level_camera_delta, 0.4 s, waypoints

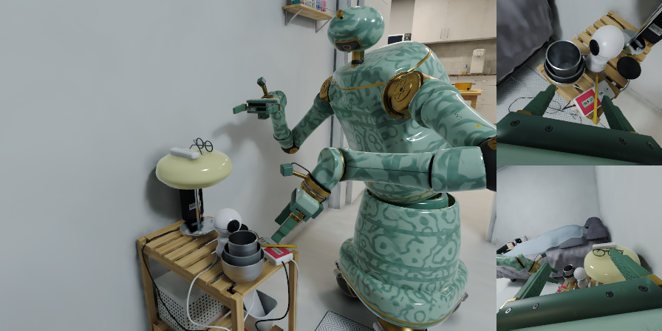R 9 106 1026, -44 7 -90, -90 0 44, 110. L 65 358 684, -62 78 9, 17 3 98, 86. Camera 965, -1 28 96, 100 3 0

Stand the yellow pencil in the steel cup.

R500500500500500500500 L564548550504491517500
